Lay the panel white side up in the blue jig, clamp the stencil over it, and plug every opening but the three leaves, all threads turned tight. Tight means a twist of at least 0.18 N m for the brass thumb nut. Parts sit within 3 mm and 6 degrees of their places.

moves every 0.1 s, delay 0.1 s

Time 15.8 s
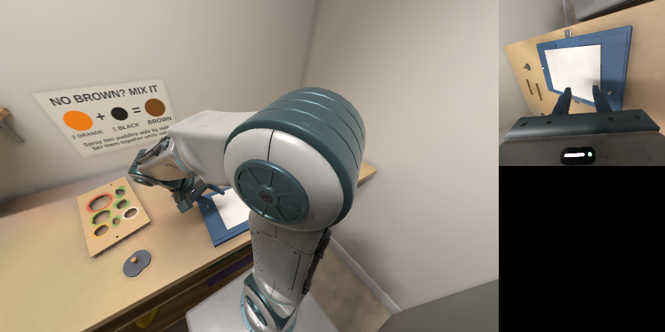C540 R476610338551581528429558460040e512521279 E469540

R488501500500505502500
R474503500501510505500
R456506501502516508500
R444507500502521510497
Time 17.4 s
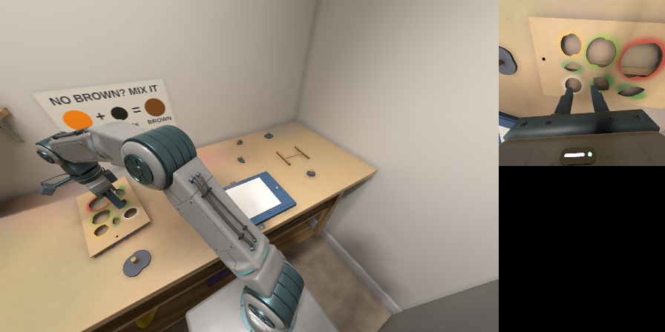C540 R385621339513599498424511564034e462545310 E469540

R449505503502518510500
R465503502502512507500
R482500501501506504500
hold
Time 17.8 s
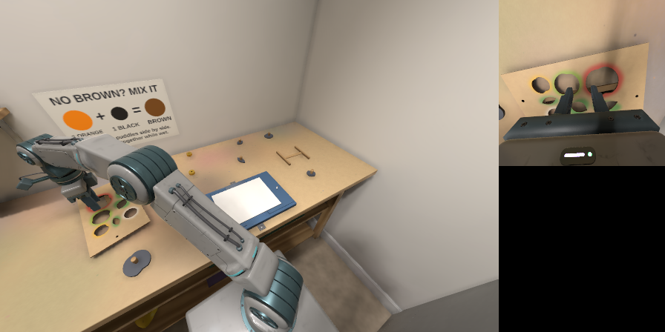C540 R366623339501600499440501580034e450557311 E469540

hold
hold
R502508500501500500500
R503517500
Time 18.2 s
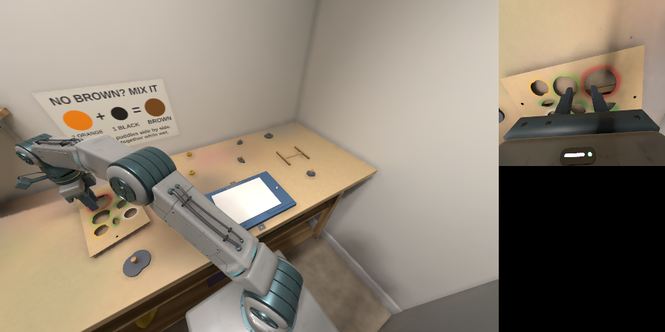C540 R366623339500600499440501580034e449558311 E469540

R503519500
R502516501
R501509500
hold
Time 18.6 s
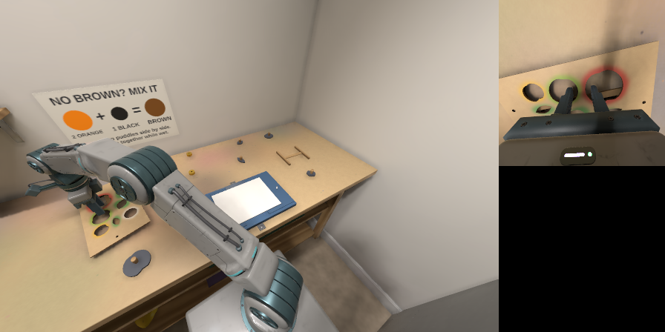C540 R367630339500600500440500580034e449557311 E469540

hold
R500499500501500500466
hold
R500500500
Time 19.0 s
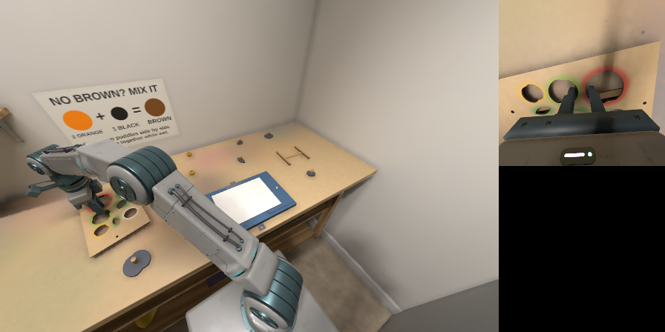C540 R367630339500600501440499580017e449557310 E469540

hold
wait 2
R500490500
R504479500
R521475500500495500500
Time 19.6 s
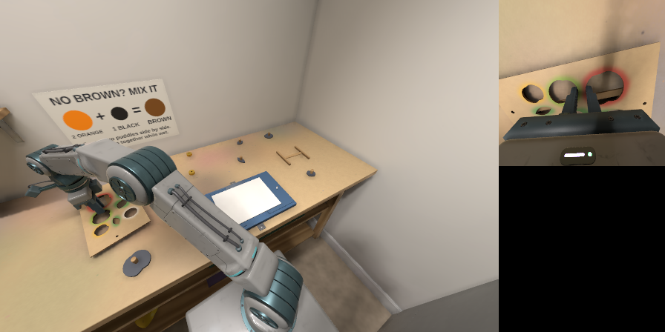C540 R367629339500600501440499580016e450557310 E469540

R540479501500488500500
R553487501500485500500e546461499
R558495500500484499500
R560499500500483499500
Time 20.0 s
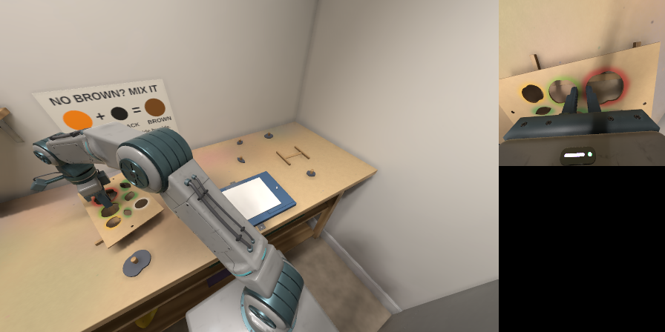C540 R378621339499600501432499573016e463544309 E469540

R560499500499483499500
R560499501500483499500
R559499501500483499500
R559499500500484499500
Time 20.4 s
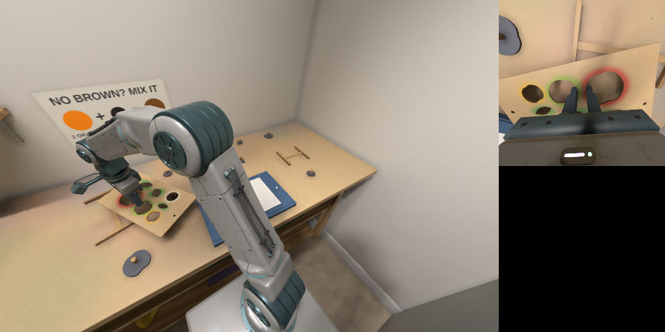C540 R407621340499600500414499551016e483532305 E469540

R560500502500484499500
R560500501500483499500
R559499501500483499500
R559499501500483499500
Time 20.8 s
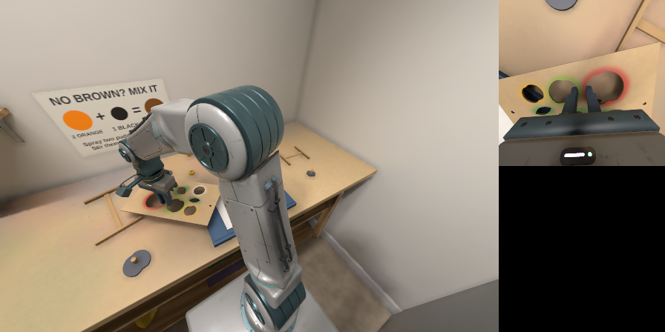C540 R433621340499600500404499528016e499524295 E469540

R560499501500483499500
R560499501500483499500
R559499501499483499500
R559499502500483499500
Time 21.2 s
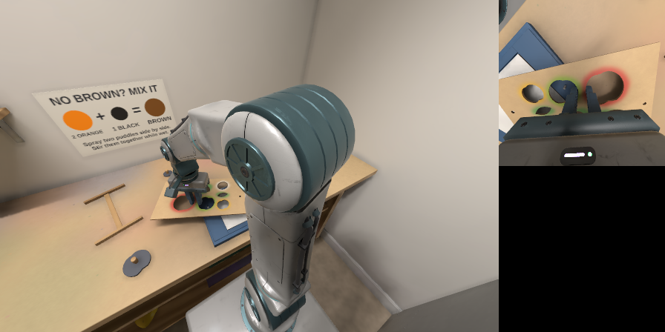C540 R458620341499600500400499503016e511522282 E469540

R560499502500483499500
R559499501500484499500
R556499501500484499500
R545499501500487499500
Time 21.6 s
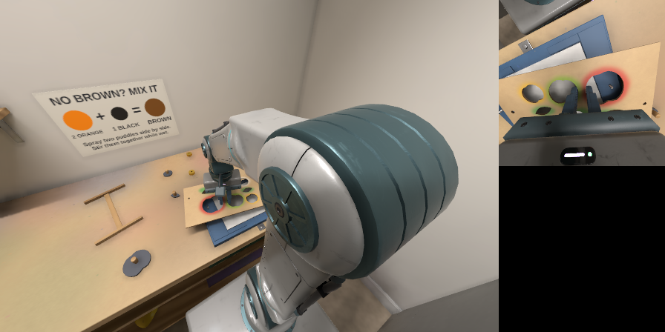C540 R484620341499600499403499478016e519522270 E469540

R531499501500491499500
R515499502
R505499501
hold
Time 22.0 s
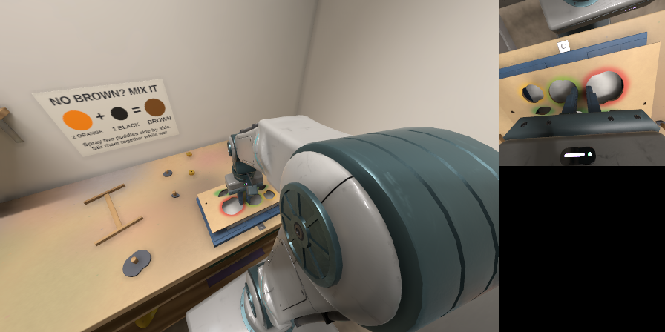C540 R498620341500600499407499464016e521522266 E469540

hold
R500507502500499501500
R500514503501499502500
R500516502
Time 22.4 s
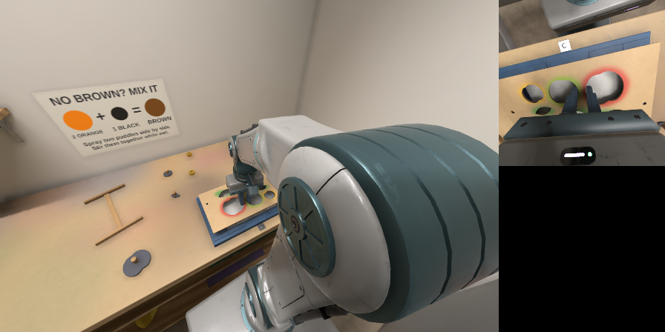C540 R498622342499600499407499464016e521522267 E469540

R499512500
R500508500
R500503501
hold
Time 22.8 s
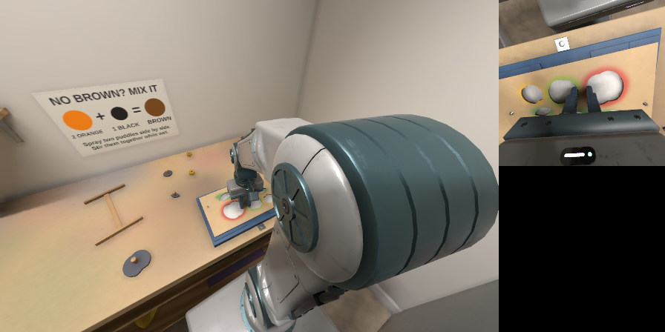C540 R498627342498600499407498464016e520522270 E469540

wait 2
R500500500498500500500
R500500500497500500500
R500500500497499500500
R500500500
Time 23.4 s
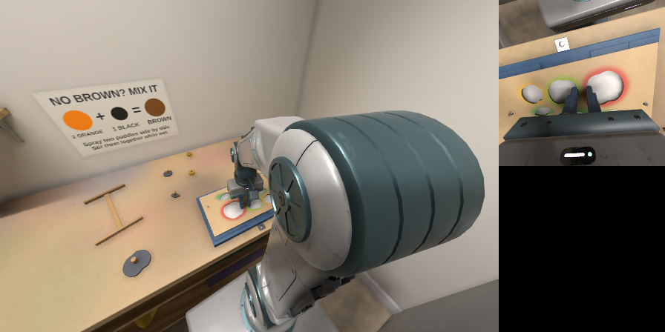C540 R498627342498600497407497464016e520522271 E469540

R500502500
R500502501500500501510
hold
hold
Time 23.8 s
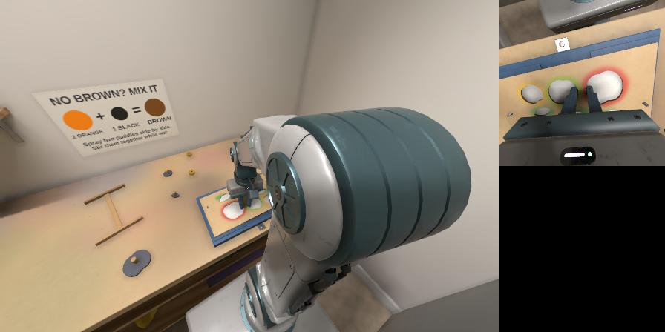C540 R498627342498600496407497463026e519522272 E469540

R500500499
hold
hold
hold
R500501500502501499492
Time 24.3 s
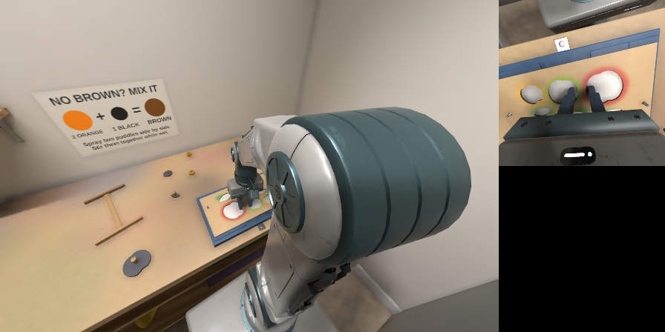C540 R498627342498600495407496463026e519522272 E469540

R500501500504501499500
R499500499
R498500499501500499500
R501500501
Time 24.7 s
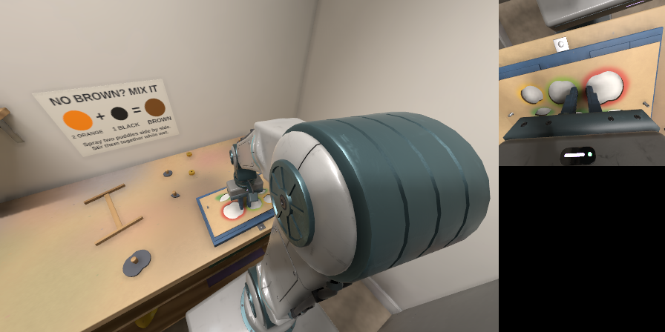C540 R498627342499600499407499464018e520522270 E469540

R503500501
R503500499
R501500497
R499500501
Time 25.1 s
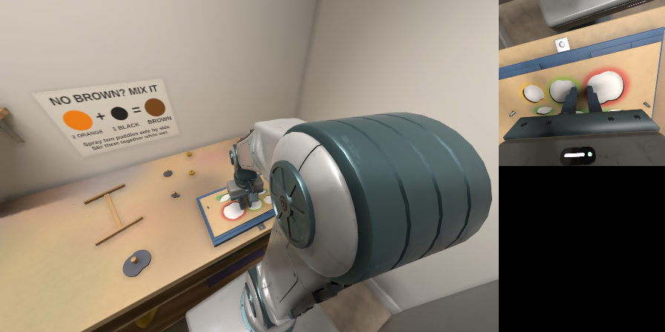C540 R498628342499600499407499464019e520522270 E469540

R498500504500500500500
hold
R500500499500500500507
hold
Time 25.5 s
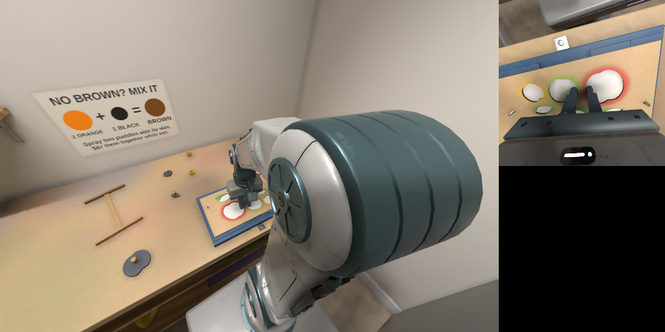C540 R498628342499600499407499464019e520522271 E469540

R501500499
hold
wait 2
R499490500
R496480503500501500504
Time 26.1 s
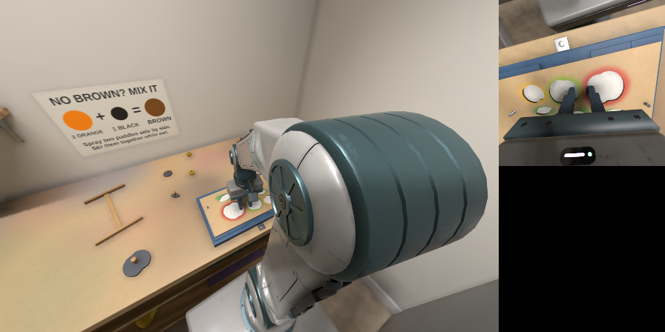C540 R498628342499600499407499464026e520522271 E469540

R482481514501505500500
R466489527500510500504
R457497534500513500500
R455502535500513501504
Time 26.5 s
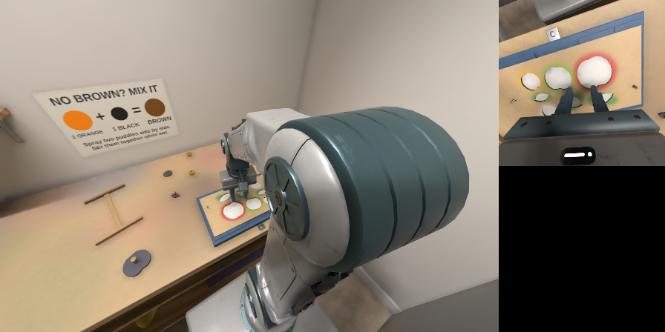C540 R491621348500600500404500471033e518521274 E469540

R454504535500513501500
R453505536500513501503
R453505536500513500500
R454504536501513500500
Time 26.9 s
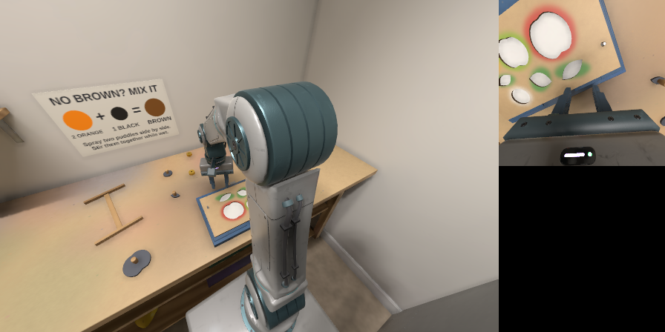C540 R471622363500600499400500491040e508523293 E469540

R454504536501513501500
R455504536501513501500
R455505536500514500500
R457504535500513500500
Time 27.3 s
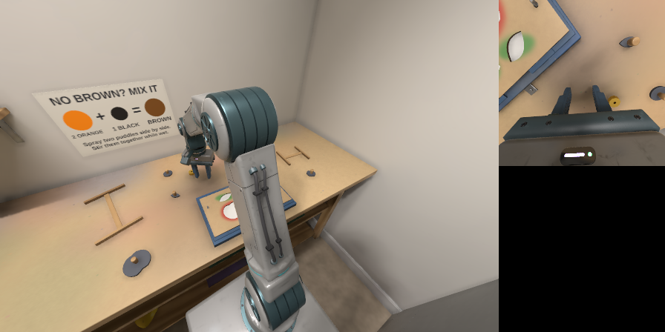C540 R451624378500600500401500510040e496530311 E469540

R466503527500510501500
R477502518501506501500
R489501509501503501500
hold
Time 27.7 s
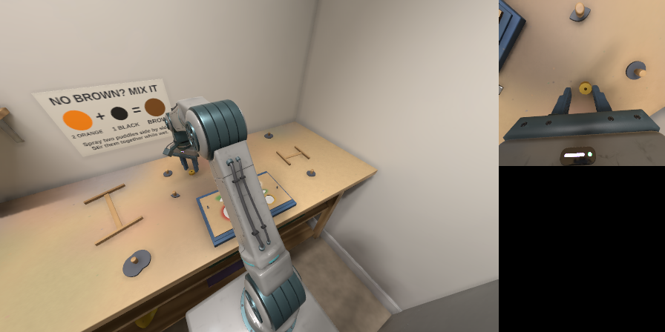C540 R436626390500600500403500525040e485538322 E469540

hold
hold
R501512500
R501523500500500499500
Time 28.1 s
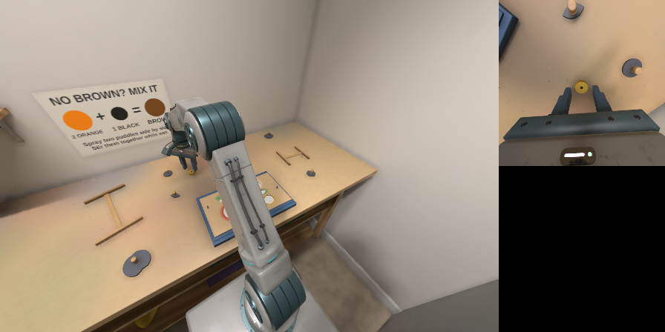C540 R435626391499600500403499526040e485539323 E469540

R501521500
R500511500
hold
hold
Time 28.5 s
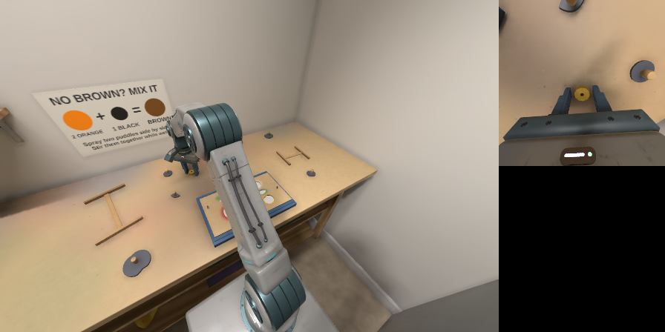C540 R436633391500600500403500526040e483540325 E469540

R500500500500500500460
hold
hold
hold
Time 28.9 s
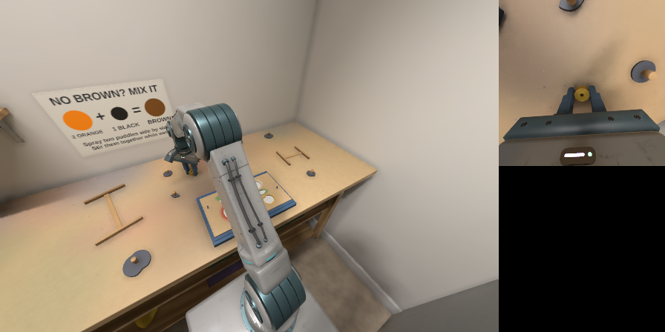C540 R436633391500600500403500526027e483541325 E469540

hold
hold
R501490500
R503480499500497500500
R517476495500485500500
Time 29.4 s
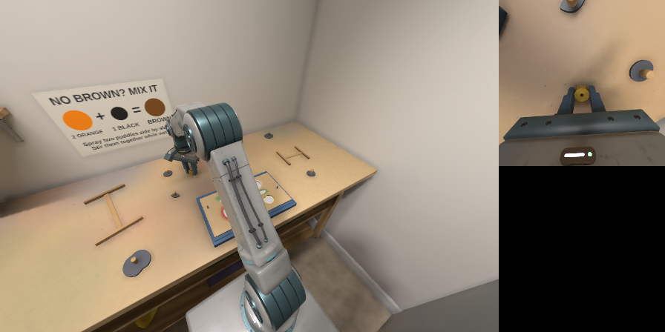C540 R436632391501600500403500526027e484540324 E469540

R533480491500472500500
R546487488500461500500
R552495485500454500500
R556499484500451499500
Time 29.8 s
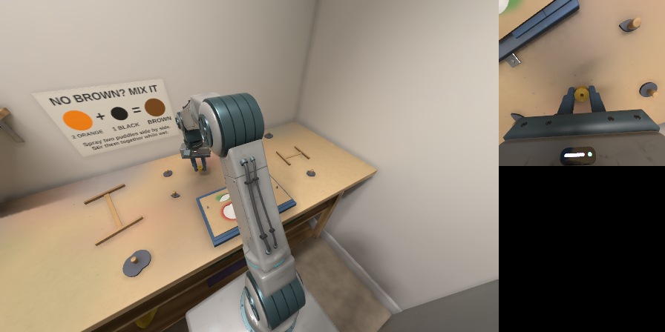C540 R451624387500600500402500480027e494533318 E469540

R557499484500450499500
R556499484500450499500
R556499485500450499500
R556499485500451499500
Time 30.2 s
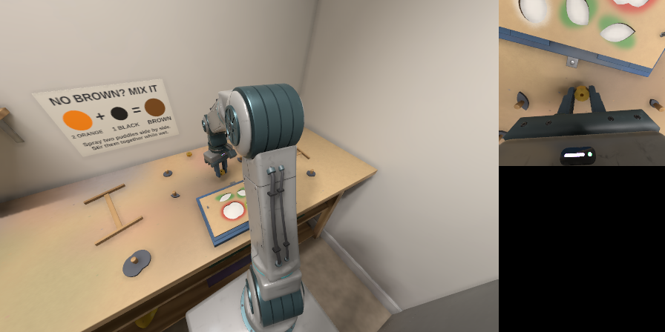C540 R475623380500600500441500419027e507527308 E469540

R555499484500451499500
R555499484500450499500
R556499484500450499500
R557499485500450499500
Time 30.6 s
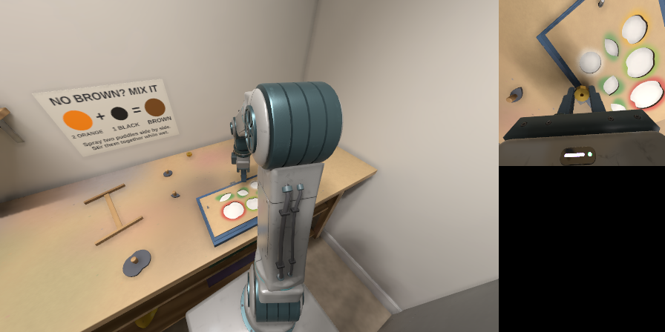C540 R499623373500600500510500400027e514523297 E469540

R556499485500451499500
R552499486500453499500
R546499487500458499500
R534499490500469500500
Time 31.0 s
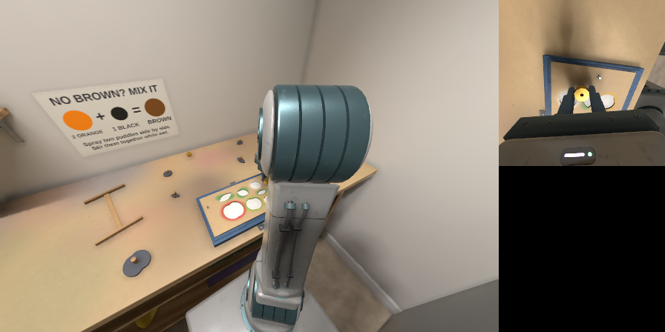C540 R523622367500600500572500430027e517522289 E469540

R521500494499481500500
R509500498500491499500
R503500500500497499500
hold
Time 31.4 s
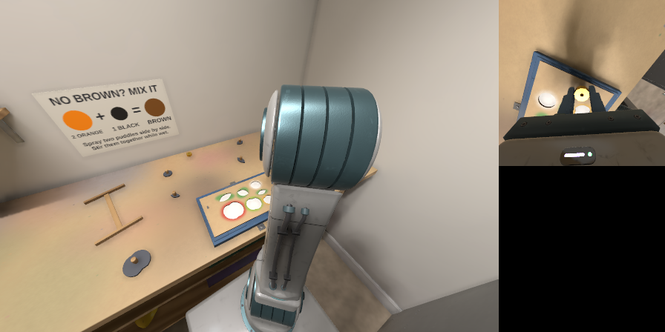C540 R530622364500600500587500450027e518522287 E469540

hold
R498502499
R498505499
R498507499
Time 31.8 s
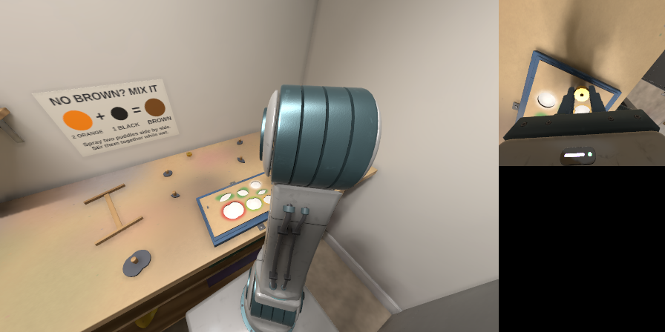C540 R530623364500600499587500450027e518522288 E469540

R499509500
R500508500
R500508500
R500503501501500500500
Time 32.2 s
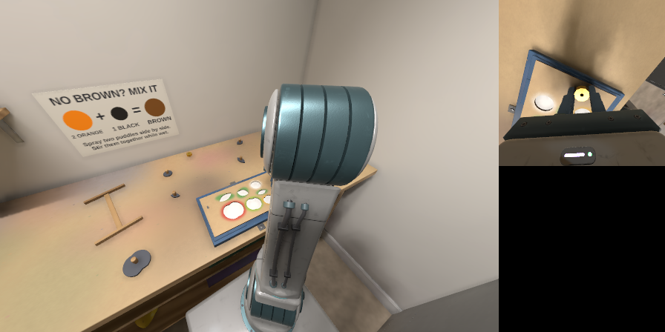C540 R530626364500600499587500450027e518522289 E469540

hold
hold
R500503501500523501500
R500503501500545501500
R500503501501554501500
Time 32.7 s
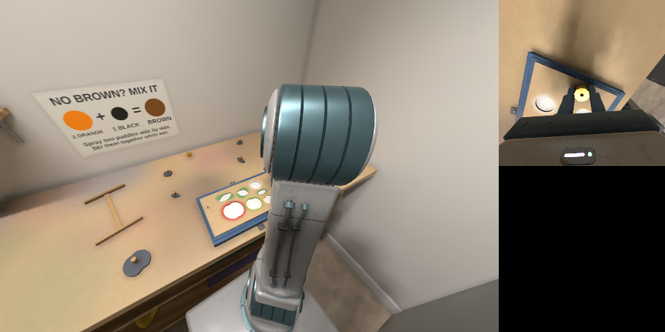C540 R530626364500600499580500440027e518522289 E469540

R499503501501555500500
R499503501500555500500
R499503501500555501500
R499503501500555501500
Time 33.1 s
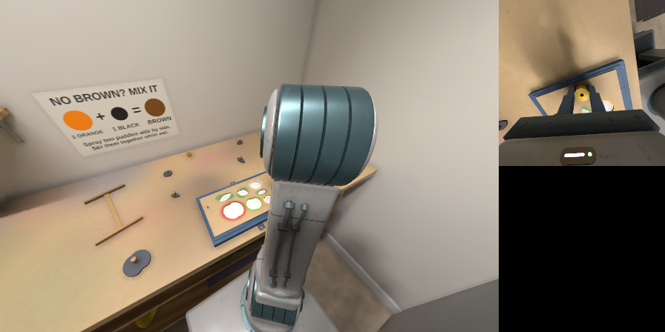C540 R530626364500600500523500403027e518522289 E469540

R499503501500555501500
R499503501500555501500
R499503501500555501500
R499503501500554501500
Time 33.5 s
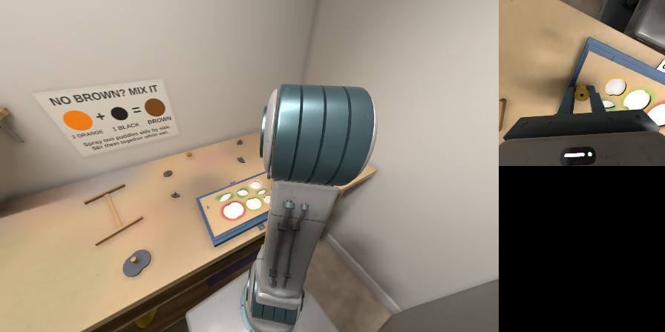C540 R530626364500600500445500416027e518522289 E469540

R500503501500554501500
R500503501500555501500
R500503501500555501500
R500503501500555501500
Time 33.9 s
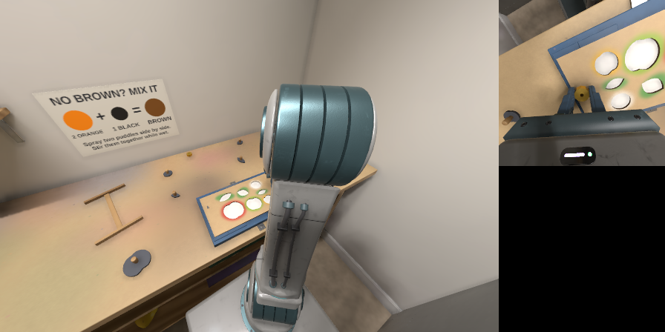C540 R530626364500600500400500491027e518522289 E469540

R500503501500555501500
R500503501500555501500
R500503501500555501500
R500503501500555501500
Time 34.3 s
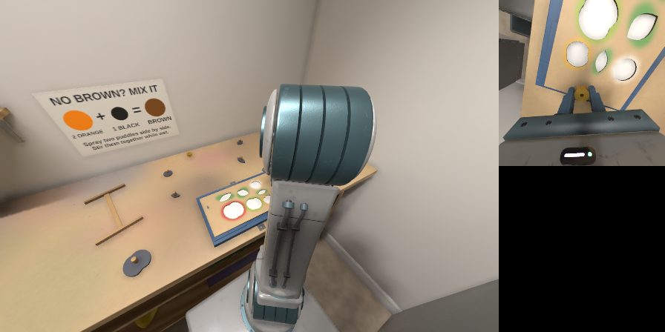C540 R530626364500600500424500565027e518522289 E469540

R500503501501555500500
R500503501501555500500
R500502501500555501500
R500502501500555501500
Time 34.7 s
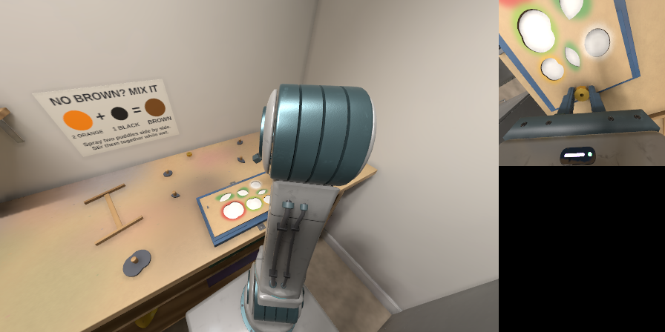C540 R530626364500600500495500600027e518522289 E469540

R500502501501555501500
R500502501500555500500
R500502501500555500500
R500502501500555501500
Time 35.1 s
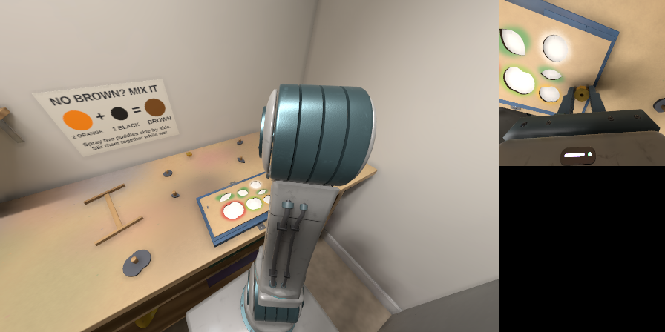C540 R530626364500600500569500573027e518522289 E469540

R500502501500551501510
R500501501500532500500
R500499500500512500500
hold
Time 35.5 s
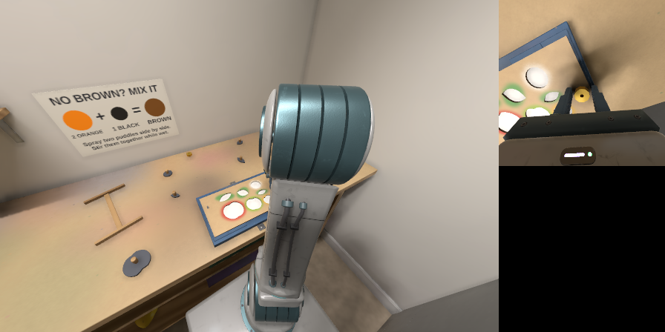C540 R530627364500600499599500514037e518522290 E469540

R500498500
hold
hold
hold
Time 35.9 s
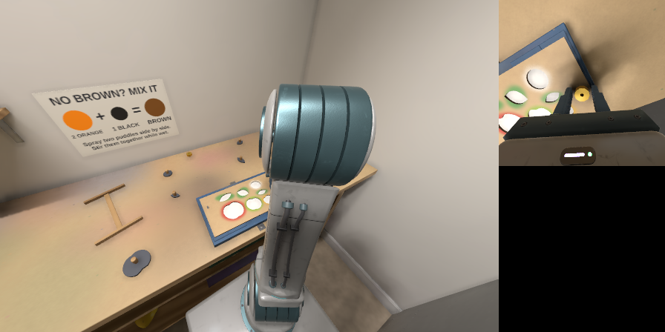C540 R530626364500600500599500512037e518522289 E469540

hold
R500500500500479500500
R500500500500457500500
R500500500501448500500
R500500500501447500500
